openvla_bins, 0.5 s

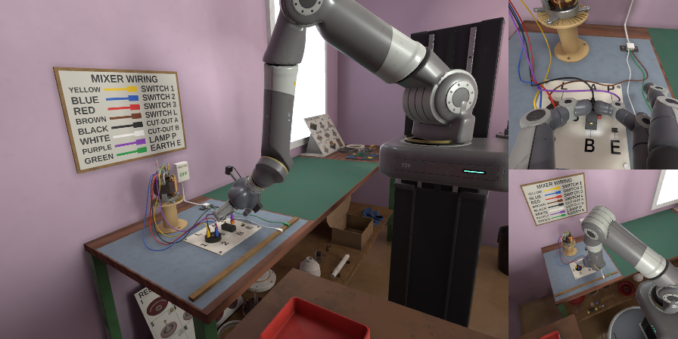R -99 151 936, -56 59 58, 58 -23 78, 3, tips 0 -15 158, 30 95 176, 0 11 160, -30 95 176. Base. Camera 424, -7 -97 -25

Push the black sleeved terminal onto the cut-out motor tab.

127 132 129 131 127 132 0 128 128 128 128 128 128 128 128 128 128 128 128 128 128 128
